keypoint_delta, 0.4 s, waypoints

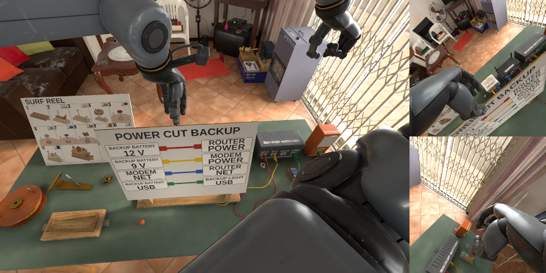R 328 245 492, -4 100 8, 100 4 6, 6, tips 17 30 108, 25 62 109, 6 44 75, -13 40 66. L -67 306 329, 2 96 -27, -4 -27 -96, 30, tips 17 -23 124, 26 -70 124, 6 -70 124, -15 -70 121. Base. Head -35 50. Camera 706, 0 77 64, 100 0 0

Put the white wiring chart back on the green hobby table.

R500500500t500499500i500501500m500500500r500501500 L500481505500499497500501505t500500500i500499500m500500500r500500500 B500500500 E500500
